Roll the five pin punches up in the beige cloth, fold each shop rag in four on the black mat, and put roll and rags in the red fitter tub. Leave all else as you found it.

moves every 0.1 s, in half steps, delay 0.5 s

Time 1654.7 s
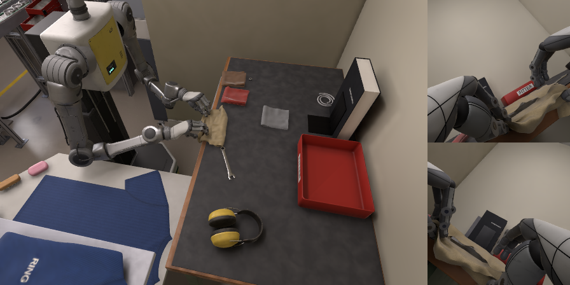C551 R485718440580560511560420501043t514521634i525580635m507580635r489581631e347725419 L490719473563563455442577528000t517457635i529448635m508446636r489452629e393728570

R497498488 Lt504471487
R496498486 Lt504471487
R494498487501500502500 Lt504471487
R495498489 Lt504471487
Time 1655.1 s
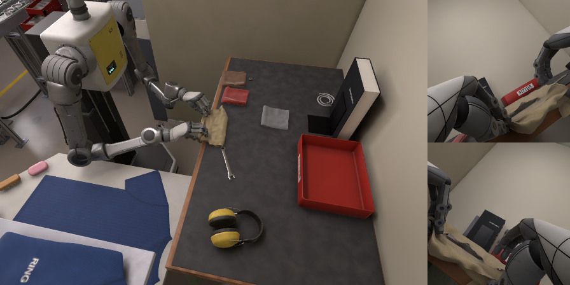C551 R485718437580559510559419501043t514521634i525580635m507580635r489581631e346725418 L490719473563563455442577528000t517457635i529448635m508446636r489452629e393728570

R495498489 Lt504471487
R495498489 Lt504471487
R495498489 Lt504471487
R497498488498500501500 Lt504471487
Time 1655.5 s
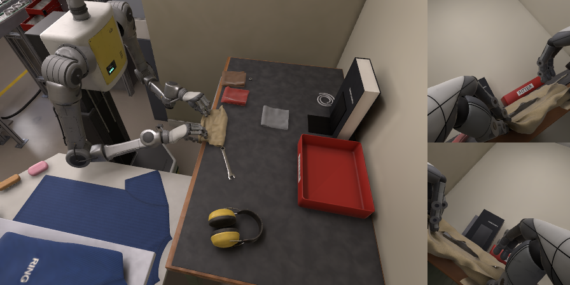C551 R484718434580559510560420501043t514521634i525580635m507580635r489581631e345724415 L490719473563563455442577528000t517457635i529448635m508446636r489452629e393728570

R497498488 Lt504471487
Lt504471487
R497498499 Lt504471487
Lt504471487
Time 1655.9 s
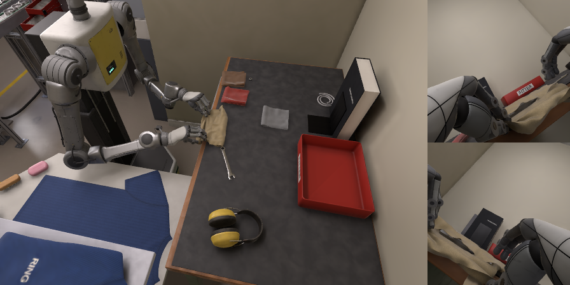C551 R483718431580560511560420501043t514521634i525580635m507580635r489581631e344723413 L490719473563563455442577528000t517457635i529448635m508446636r489452629e393728570

Lt504471487
Lt504471487
Lt504471487
Lt504471487
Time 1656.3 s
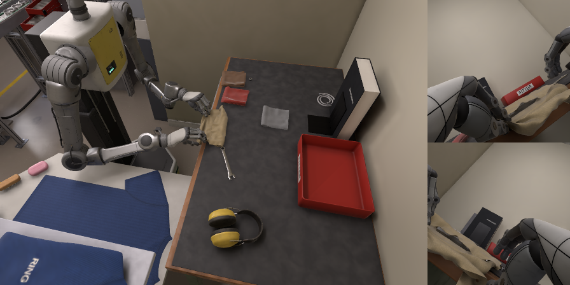C551 R483718429579560510560420501043t514521634i525580635m507580635r489581631e344722411 L490719473563563455442577528000t517457635i529448635m508446636r489452629e393728570

Lt504471487
Lt504471487
Lt504471487
Lt504471487
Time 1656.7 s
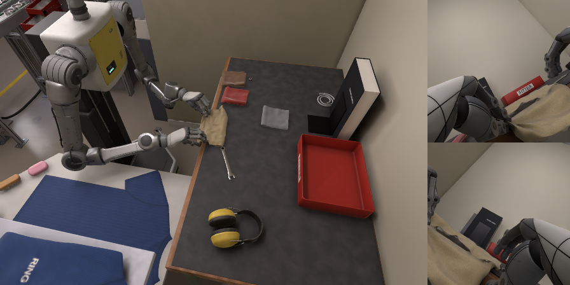C551 R483718429579560510560420501043t514521634i525580635m507580635r489581631e344722411 L490719473563563455442577528000t517457635i529448635m508446636r489452629e393728570

Lt504471487
Lt504471487
R496500502t500498500i500502500m500502500r500502500 Lt504471487
R496502502t500497500i500503500m500503500r500503500 Lt504471487
R497502503t500498500i500501500m500502500r500501500 Lt504471487
R495504502501500497500t499496500i500504500m500504500r500504500 Lt504471487
R492506502500500496500t500498500i500501500m500501500r500501500 Lt504471487
R492506502499500494500t499495500i500505500m500504500r500505500 Lt504471487
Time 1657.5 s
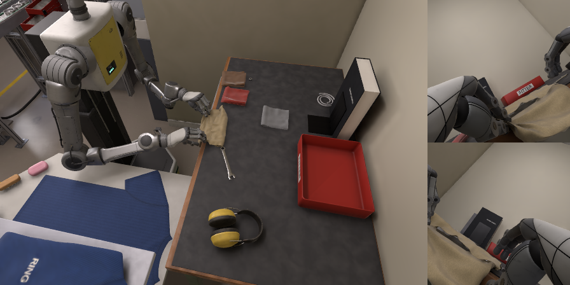C551 R483718429579560510560420501043t514521634i525580635m507580635r489581631e344722411 L490719473563563455442577528000t517457635i529448635m508446636r489452629e393728570

R493506503501500493500t500499500i500501500m500501500r500501500 Lt504471487
R492506502t499496500i500504500m500504500r500504500 Lt504471487
R494506501500500496500t500499500i500501500m500501500r500501500 Lt504471487
R494506501500500496500t499496500i500504500m500504500r500504500 Lt504471487
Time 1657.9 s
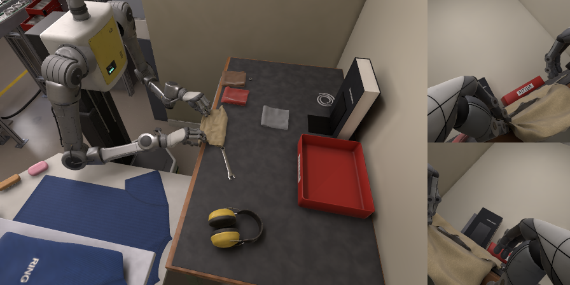C551 R482719429580559510559420501050t513518634i525584635m507584635r488584631e343724415 L490719473563563455442577528000t517457635i529448635m508446636r489452629e393728570

R492506502500500496500t500499500i500501500m500501500r500501500 Lt504471487
R494506505500500496500t499496500i500504500m500504500r500504500 Lt504471487
R494506507500500496500t500499500i500501500m500501500r500501500 Lt504471487
R494506507500502496500t499496500i500504500m500505500r500505500 Lt504471487
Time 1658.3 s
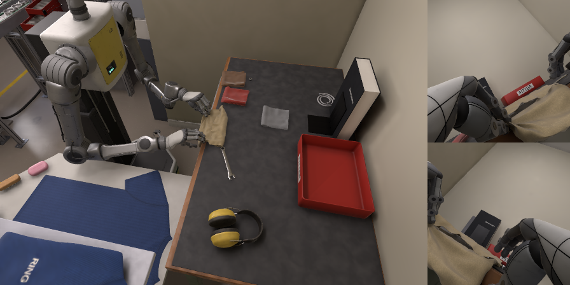C551 R481721429582556510556417501056t513515634i525587635m507587635r488587631e341725424 L490719473563563455442577528000t517457635i529448635m508446636r489452629e393728570

R495506509500502496500t500499500i500501500m500502500r500501500 Lt504471487
R495506509500500496500t499495500i500505500m500505500r500504500 Lt504471487
R494506507500500496500t500498500i500502500m500501500r500501500 Lt504471487
R494506507501500497500t499495500i500505500m500504500r500505500 Lt504471487
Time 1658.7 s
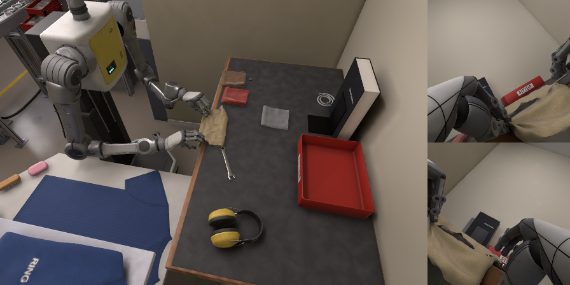C551 R480723430584553511553415501062t512512634i525590636m507590635r488591631e340726431 L490719473563563455442577528000t517457635i529448635m508446636r489452629e393728570

R494506507501500497500t500498500i500502500m500502500r500502500e503502531 Lt504471487
R494506507500500496500t499495500i500505500m500505500r500505500e504502533 Lt504471487
R497506508t500498500i500502500m500502500r500502500e503500525 Lt504471487
R498504510501500497500t499495500i500505500m500505500r500505500e504500518 Lt504471487
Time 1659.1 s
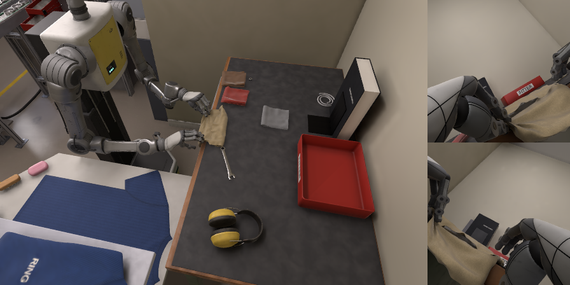C551 R479724431586550510550413500070t512508634i525594636m507594635r488594631e340727439 L490719473563563455442577528000t517457635i529448635m508446636r489452629e393728570

R501500511501500497500t499493500i500507500m500507500r500507500e506500517 Lt504471487
R501500511t499496500i500503500m500502500r500502500 Lt504471487
R501500511499500498500t500498500i500502500m500503500r500503500 Lt504471487
R501502513501500497500t500498500i500502500m500503500r500503500 Lt504471487
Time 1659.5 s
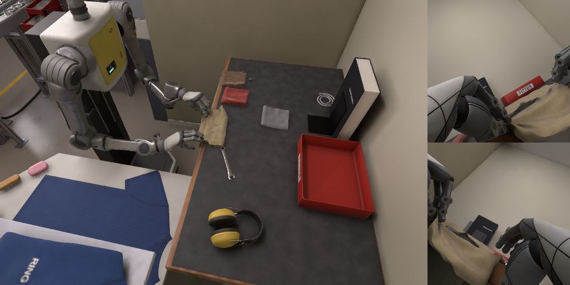C551 R478726433587548510548412500077t511504634i525598636m507598635r488598631e340727445 L490719473563563455442577528000t517457635i529448635m508446636r489452629e394728570

R501502513501500497500 Lt504471487
R501500511t500497500i500503500m500503500r500503500e503500507 Lt504471487
R501500511499500498500e502500505 Lt504471487
R501502511e503500507 Lt504471487
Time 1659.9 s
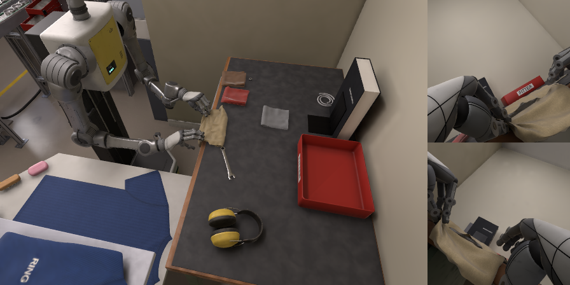C551 R479726435588547510547412500088t510498634i525603636m507603636r488603631e341727449 L490719473563563455442577528000t517457635i529448635m508446636r489452629e393728570

R501502513501500497500t500498500e502500510 Lt504471487
R502500510t500501500e505500506 Lt504471487
R506498504501500497500t500506501i499497501m500499500e509502500 Lt504471487
R508498498t500499500i499500500m499500500e512502497 Lt504471487
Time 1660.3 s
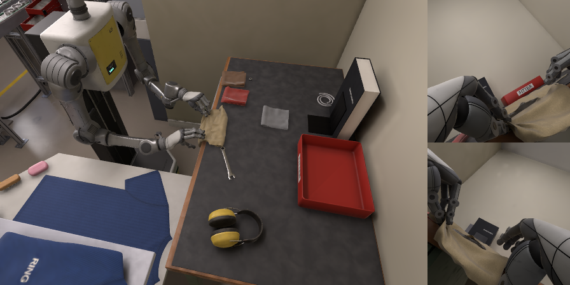C551 R479727437589545511545411499094t510496634i525606636m507606636r488607632e342727451 L490719473563563455442577528000t517457635i529448635m508446636r489452629e393728570

R510500498499500498500t499502500i500498500m500499500e512502497 Lt504471487
R509500500498500496500t500497499i500501499m500500499e513502499 Lt504471487
R509498500t500501500i500501500m500499500r500499500e513504499 Lt504471487
R508498498501500497500t500505501i500498501m500498500e512504497 Lt504471487
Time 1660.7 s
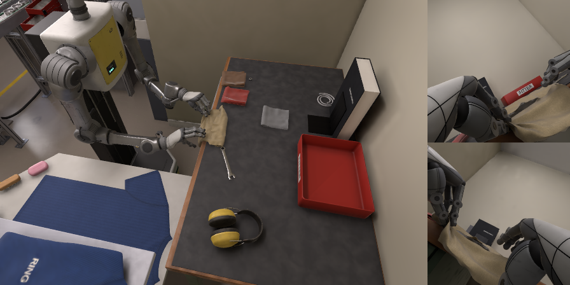C551 R480727439589544511544410499095t510495634i525607636m507607636r488607632e343727453 L490719473563563455442577528000t517457635i529448635m508446636r489452629e393728570

R510498498501500497500t500499499i501500500m500500501e512502497 Lt504471487
R511498499t500502500i500497500m500499500e512502497 Lt504471487
R509498500501502497500t499496499i500502499m500501500e512502497 Lt504471487
R508500498t499500500i500501500e510502498 Lt504471487
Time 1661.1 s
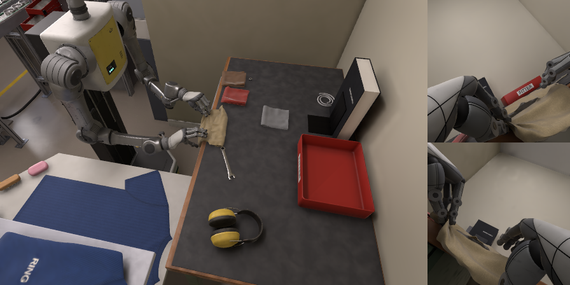C551 R483727439590542511542409499093t510497634i525605636m507606635r488607632e345727453 L490719473563563455442577528000t517457635i529448635m508446636r489452629e393728570

R508500498499500498500t500498500m500500499 Lt504471487
R506496499t500502500i500498500m500498500r500498500 Lt504471487
R504494500t500502500i500498500m500499500r500495500 Lt504471487
R502494499t500510501i500495500m500497500e500500487 Lt504471487
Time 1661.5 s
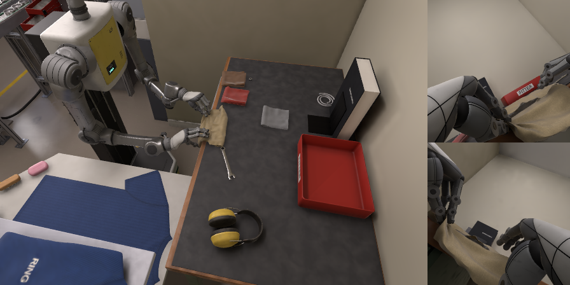C551 R485727438591540511541409499090t510498634i525604636m507605636r488606632e348728452 L490719473563563455442577528000t517457635i529448635m508446636r489452629e394728570

R502494499501500502500t500500499i500500499m500497500r500499500e500500485 Lt504471487
R502492499499500503500t500501499i500497499m500495500r500497500 Lt504471487
R503492501499500503500t500499499i500497500 Lt504471487
R501494502t501504500i500494500m500496500r500496500 Lt504471487
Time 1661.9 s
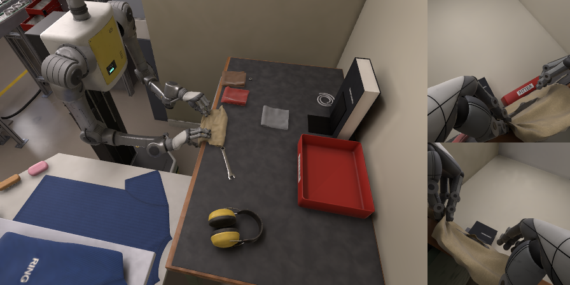C551 R487727438591539510540408499091t510497634i525604636m507604635r488605632e349728451 L490719473563563455442577528000t517457635i529448635m508446636r489452629e394728570

R500494500499500503500t500503500i500497500m500499500r500496500 Lt504471487
R500494500t500509500i500495500m500498500r500494500 Lt504471487
Rt500501500i500499500r500499500 Lt504471487
Rt500502500i500497500r500499500 Lt504471487
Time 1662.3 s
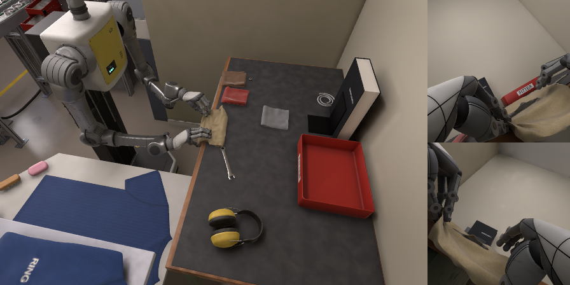C551 R488726438591540510541409499084t510500634i525601635m506600635r488601632e349728448 L490719473563563455442577528000t517457635i529448635m508446636r489452629e393728570

Rt500498500i500501500r500502500 Lt504471487
Lt504471487
Ri500499500r501500500 Lt504471487
R498498501501500502500t500501500i500499500r500498500 Lt504471487
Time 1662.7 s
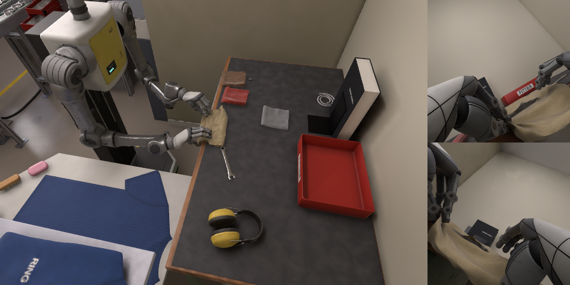C551 R488725438590542510542409499074t511506634i525596635m506598635r488595632e349728447 L490719473563563455442577528000t517457635i529448635m508446636r489452629e393728570

R498494501t500505500i500496500m500498500r500494500 Lt504471487
R496492502499500503500t500501500i500498500r500499500 Lt504471487
R496492500500500504500t501504500i500497500m500495500r500498500 Lt504471487
R496494500500500504500t501504500i500497500m500495500r500497500 Lt504471487
R496492502500500504500i500497500m500495500 Lt504471487
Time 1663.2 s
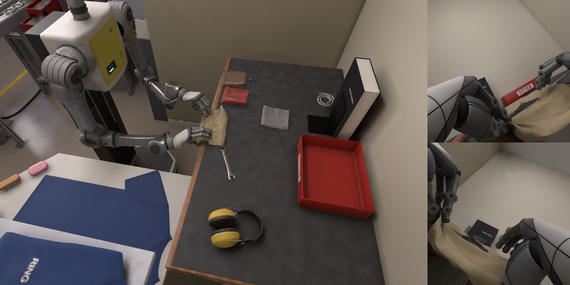C551 R488725438590542510542409499074t511505634i525595635m506597635r489597632e349728447 L490719473563563455442577528000t517457635i529448635m508446636r489452629e393728570

R496492502500500504500t501504500i500496500m500495500r500495500 Lt504471487
R496494502t500505500m500499500r500495500 Lt504471487
R496494502498498501500t501512499i500493500m500497500r500495500 Lt504471487
R496494502t500501500i500497500m500497500r500498500 Lt504471487
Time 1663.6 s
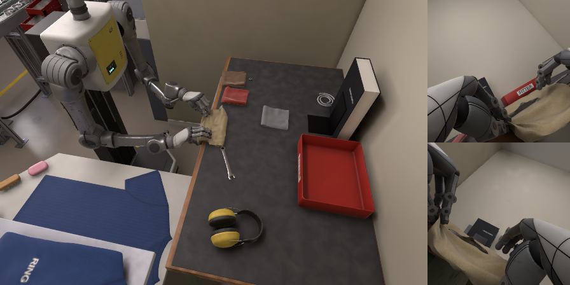C551 R488724438589545510545411499068t512509634i525592635m506594635r489593632e348728444 L490719473563563455442577528000t517457635i529448635m508446636r489452629e393728570

R496494502499500503500t500499500i500496500m500495500r500498500 Lt504471487
R498494501t500501500i500499500m500499500r500497500 Lt504471487
R497494499501500502500t501509499i500495499m500499499r500495500 Lt504471487
R496494500t500501500i500499500m500498500r500498500 Lt504471487
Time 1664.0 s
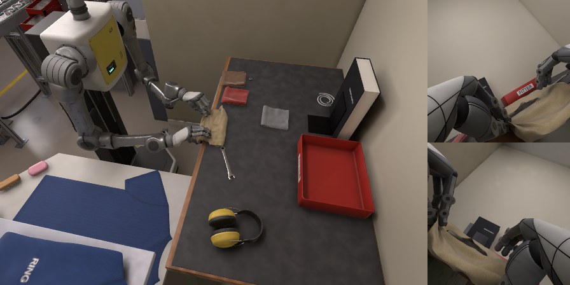C551 R488723438588547510547412499058t513514634i525588635m506589635r489587632e348728442 L490719473563563455442577528000t517457635i529448635m508446636r489452629e393728570

R496492502499500503500t500502500i500496500m500495500r500497500 Lt504471487
R496494502t500501501 Lt504471487
R496496502t500501500i500500501m501500500r500497500 Lt504471487
Rt501511498i500495499m500498499r500496500 Lt504471487
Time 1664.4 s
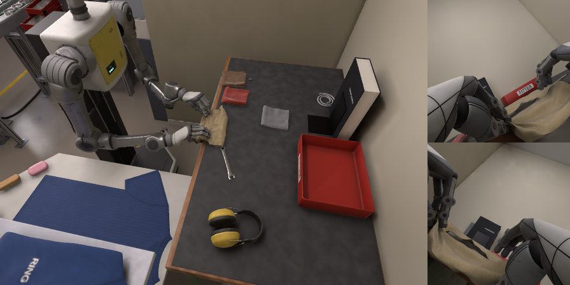C551 R487722438587548510549413500051t513517634i525583635m506586635r489584632e347728440 L490719473563563455442577528000t517457635i529448635m508446636r489452629e393728570

Rt500501500i500499500m500498500r500500499 Lt504471487
Rt500504500i500497500m500498500r500498500 Lt504471487
Rt500508499i500495499m500497500r500497500 Lt504471487
Rt500510498m500497499r500495500 Lt504471487
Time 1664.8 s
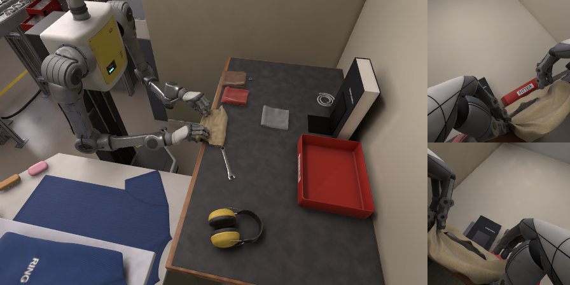C551 R487721438586550510550413500043t514521634i525579635m506581635r489580632e347728438 L490719473563563455442577528000t517457635i529448635m508446636r489452629e393728570

R498496501t500509498i500495499m500496499r500496500 Lt504471487
R498494501501500502500t500506499m500498500r500497500 Lt504471487
Rt500508499i499497500m500497500r500498500 Lt504471487
R497496499498500501500t500507499i499497500r500498500 Lt504471487
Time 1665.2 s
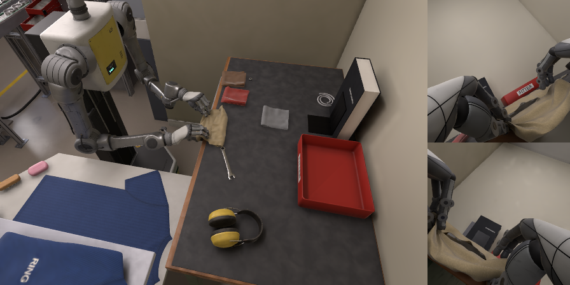C551 R487721438586550510550413500037t514525634i525577635m507580635r489578631e347728438 L490719473563563455442577528000t517457635i529448635m508446636r489452629e393728570

R496494500t500502500i500499500m500499500r500498500 Lt504471487
R496494502498500501500t499501500m500499500r500497500 Lt504471487
R496496502501500502500t499500500i501500500m500498500r500497500 Lt504471487
R496496500501500502500t499502500i500498500 Lt504471487
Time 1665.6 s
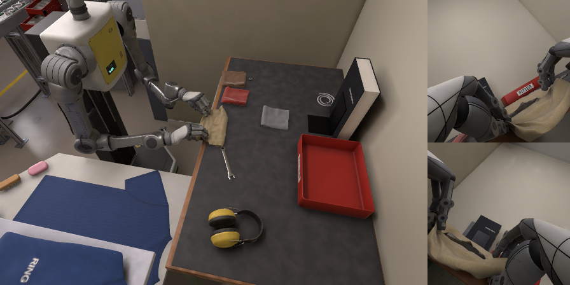C551 R486721438585551511551414499026t515531633i525572634m507576634r489573631e346728437 L490719473563563455442577528000t517457635i529448635m508446636r489452629e393728570

Rt500503499 Lt504471487
R495496502t500505499i500497500m500498500r500499500 Lt504471487
R495496502t500505499i500497500m500498500r500498500 Lt504471487
Rt500504499m500498500 Lt504471487
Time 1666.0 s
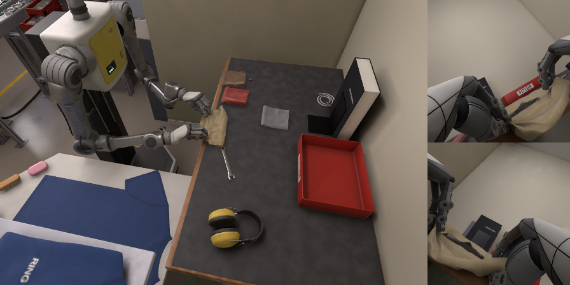C551 R486720438585552510552415500022t516534633i524570634m507574634r489570631e346728435 L490719473563563455442577528000t517457635i529448635m508446636r489452629e393728570

R496498500t499504499i500497499m500498500r500498500 Lt504471487
R494498501t499503500m500498500r500498500 Lt504471487
Rt499502500m500498500 Lt504471487
R496496502t499502500i500499500m500498500 Lt504471487
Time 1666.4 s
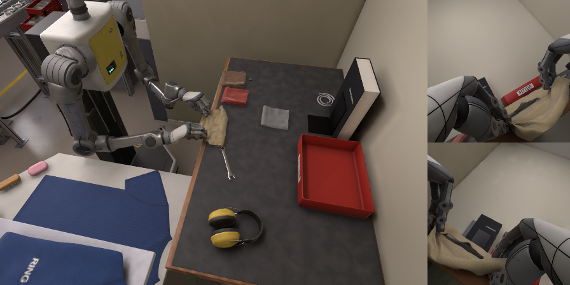C551 R485720438585552510553415500016t517537632i525567634m507572634r489568631e345728435 L490719473563563455442577528000t517457635i529448635m508446636r489452629e393728570

R496496502t499502500i499498501m500498500r500498500 Lt504471487
R494496501t499502499 Lt504471487
Rt499502500i500497500m500498500r500498500 Lt504471487
Rt499503499i500497499m500498500r500498500 Lt504471487
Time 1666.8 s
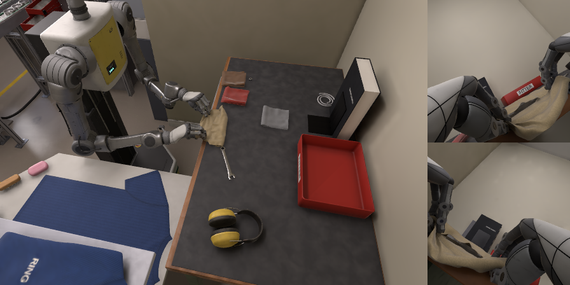C551 R484720438585552510553415500009t517541632i525564633m506569634r489566631e344727435 L490719473563563455442577528000t517457635i529448635m508446636r489452629e393728570

Rt499502500m500498500r500498500 Lt504471487
Rt499502500m500498500r500498500 Lt504471487
Rt499502500i500499500 Lt504471487
Rt499502500i500498500r500498500 Lt504471487
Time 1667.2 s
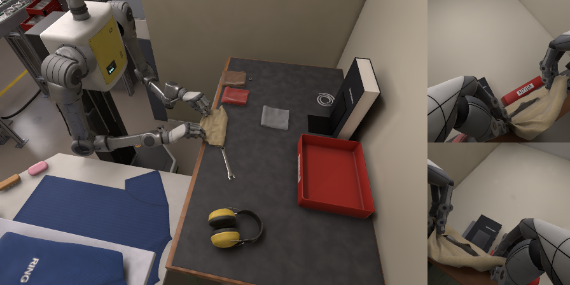C551 R484719438585552510553415500005t518543631i524562634m506567634r489564631e344727434 L490719473563563455442577528000t517457635i529448635m508446636r489452629e393728570

Rt499502499m500498500 Lt504471487
Rt499503499i500497500r500498500 Lt504471487
Rt499503499 Lt504471487
Rt499504499i500497499m500499500 Lt504471487
Rt500504499i499497499m500498500r500499500 Lt504471487
Rt500504499 Lt504471487
Rt500504499i499496499r500499500 Lt504471487
Rt500505499r500499500 Lt504471487
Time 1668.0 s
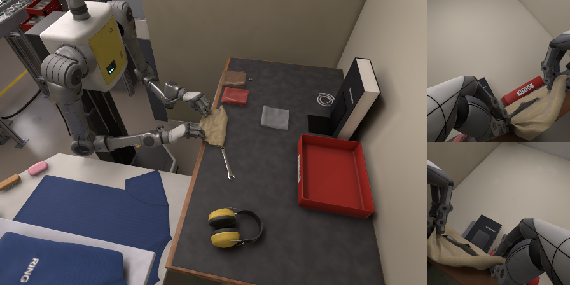C551 R484719438585552510552415500000t518545632i524560634m506563635r489559631e344727434 L490719473563563455442577528000t517457635i529448635m508446636r489452629e393728570

Rt500505498m500498499r500499500 Lt504471487
Rt500505498i500495498r500499500 Lt504471487
Rt500505498r500499500 Lt504471487
Rt500505498 Lt504471487
Rt500506499 Lt504471487
Rt500506499 Lt504471487
Rt500506499 Lt504471487
Rt500506498i499495499m500498500r500499500 Lt504471487
Rt500506498 Lt504471487
Rt500506497m500497499 Lt504471487
Rt500507497i499494498r500498500 Lt504471487
Rt500508497m500497499 Lt504471487
Rt500508497 Lt504471487
Rt500508497 Lt504471487
Rt500508497 Lt504471487
Rt500508497 Lt504471487
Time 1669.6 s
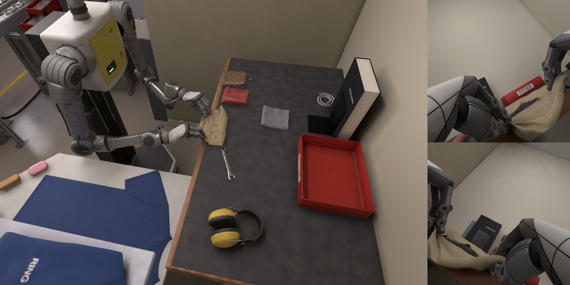C551 R484719438585552510552415500000t518544633i525558635m507560634r489555632e344727434 L490719473563563455442577528000t517457635i529448635m508446636r489452629e393728570

Rt500508497 Lt504471487
Rt500508497 Lt504471487
Rt500508497 Lt504471487
Rt500508497 Lt504471487
Rt500508497 Lt504471487
Rt500508497 Lt504471487
R498498501499500503500t500508497 Lt504471487
R498494501500500504500t500508497 L498494501501500502500t504471487
R500488500501500506500t500508497 L500490500502498504500t504471487e526496513
R502484499500500509500t500508497 L501486502502498504500t504471487e532496512
R502482499499500512500t500508497 L503484503502498505500t504471487
R504476498500500515500t500509497 L505480502503498507500t504471487
R505474498501500517500t501511496i499493498m499497499 L506476499502498508500t504471487
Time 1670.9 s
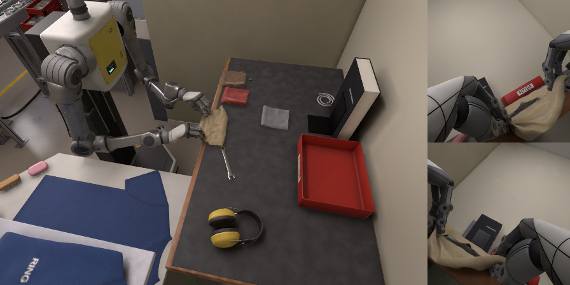C551 R484719438584554510554416500000t518544633i525558635m507560635r489555632e344727432 L490719473563564455442577528000t517457635i529448635m508446636r489452629e394728570

R505476498502502519500t501514495i498492497 L506478499502496508500t504471487
R506476499500502520500t501516494i498490496m500496498 L507478501504496509500t504471487
R509476500500500520500t502519492i498489495m500495498e550474427 L509478500504498509500t504471487
R511478499500500520500t502521491i498487495e553472432 L511480499505498511500t503471487
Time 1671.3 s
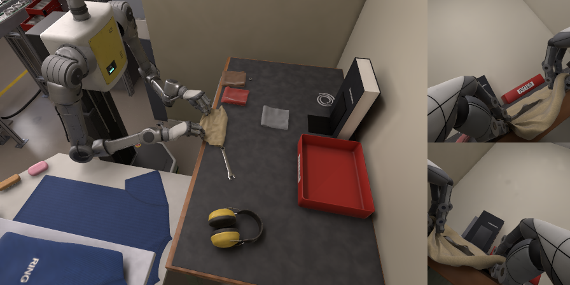C551 R485716438579561510561421500000t518544633i525558635m507560635r489555632e347726420 L491716473561567457438574528000t517457635i529447635m508446636r489452629e401727572

R512480497499500518500t502521490i497487494m499494497e554476445 L511480499506498513500t503471487
R513480499501500517500t502521490e555476453 L513480499506498513500t503471487
R517478499502500519500t502521491 L514480498507498515500t503471487
R519480498500500520500t502520491i498486494 L516480497507500516500t503471487
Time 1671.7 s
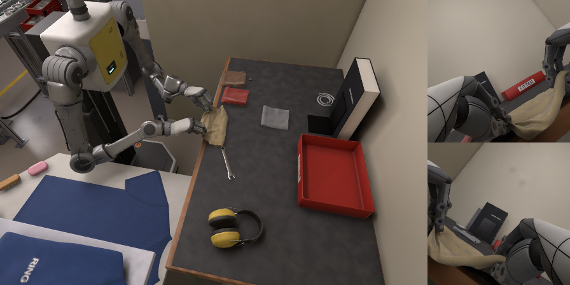C551 R486711437569571510572431498000t518545633i525558635m507559635r489555632e356721404 L493712473557572460433569528000t517457635i529447635m508446636r489452629e408726571

R519482498499500518500t502520491 L518480496508500518500t503471487
R519482498501500517500t502520491i498485494 L521482497508498518500t503471487
R519484498499500518500t502520491 L521486497506498519500t503471487e556476483
R519488498500500520500t502520491 L519488498506500519500t503471487e563470493
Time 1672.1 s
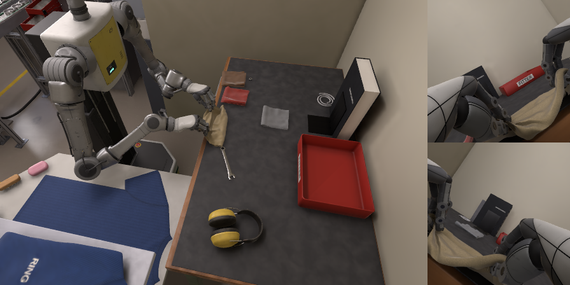C551 R489708436559580511581441498000t518547633i524559635m506558634r489555632e367716393 L496708473550579464426560530000t517457635i529447635m508446636r489452629e417724568

R519492498502500519500t502520491 L519492498508500518500t503471487e557472489
R519494498502500519500t502520491r500499500 L519494498508500518500t503471487
R519494498500500520500t502520491 L519494498508500518500t503471487
R519494498500500520500t502520491 L519494498506500517500t503471487
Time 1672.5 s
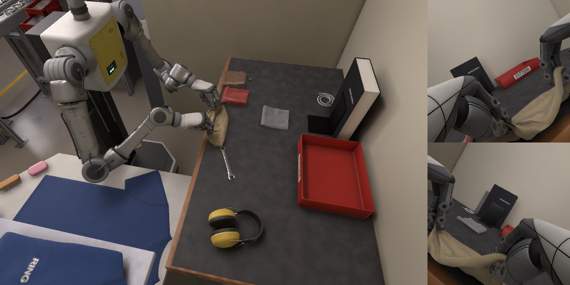C551 R493706435547587511588453497000t518547633i526559635m506558634r489555632e380710387 L500706471538587469418548533000t517457635i529447635m508446636r489452629e428719564

R519496498502500519500t502520491 L519496498506500517500t503471487
R517496499500500515500t502520491 L514496498507500515500t503471487
R509496500500500509500t502520491 L508496498504500509500t503471487
Rt501517493i497487495m501496499 Lt503471487
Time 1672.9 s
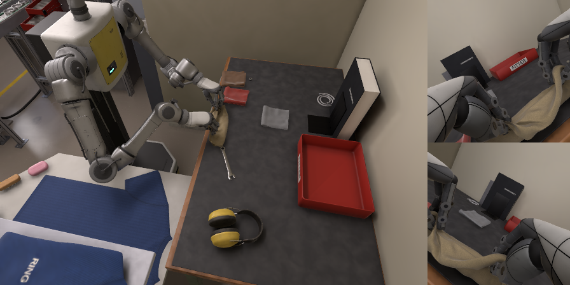C551 R498705435534593512594466497000t518547633i526559635m506558634r489554632e391705384 L504705471525593474413534536000t517457635i529447635m508446636r489452629e438714561

R496496502t501513495i497489496m501497499 L497496503t503471487
Rt500506498i498493498m500499500 Lt503471487
Rt500507498 Lt503471487
Rt500507497i498492497 Lt503471487
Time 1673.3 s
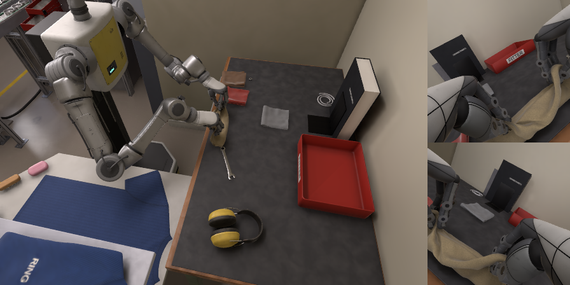C551 R501705434523596513597477497000t518547633i526559635m506558634r489554632e398700383 L508705470515596478410523537000t517457635i529447635m508446636r489452629e444710557

R499500503t500508497m500498499 L501500502t503471487
R499500503t500508497 Lt503471487
R499498503t500508497 Lt503471487
Rt500508497 Lt503471487
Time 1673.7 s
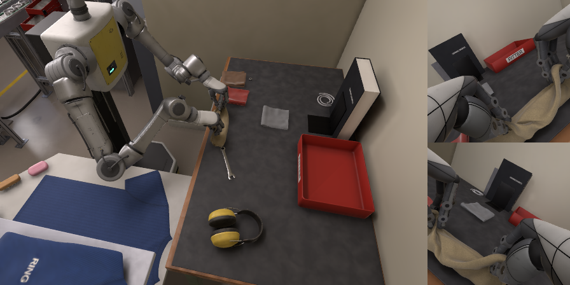C551 R501705434523596513597477497000t518546633i525559636m506558635r489554632e398700383 L507705470515596478410523537000t517457635i529447635m508446636r489452629e444710557

Rt500508497 Lt503471487
Rt500508497 Lt503471487
R501498502501500502500t500508497 L501498502501500502500t503471487
R504498500501500506500t500508497 L505496502502500505500t503471487
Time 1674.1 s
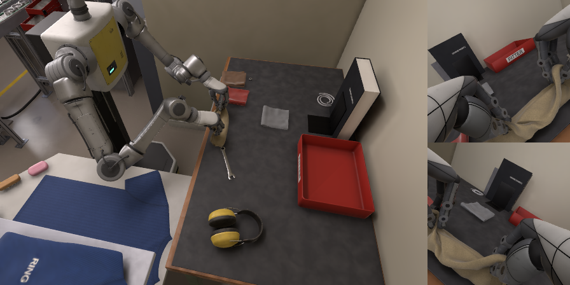C551 R501705434523596513597477497000t518546633i525559636m506558634r489554632e398700383 L508705470515596478410523537000t517457635i529447635m508446636r489452629e444710557

R508498498501498513500t500508497 L509496500503500512500t503471487e528478498
R513496499501498517500t500508497 L513500499505498515500t503471487e536472497
R514498498501500517500t501510497i498491497m500497499 L515500500506498517500t503471487e540466497
R515498500501498517500t501512495i498490496 L513498500506500517500t503471487e537468494
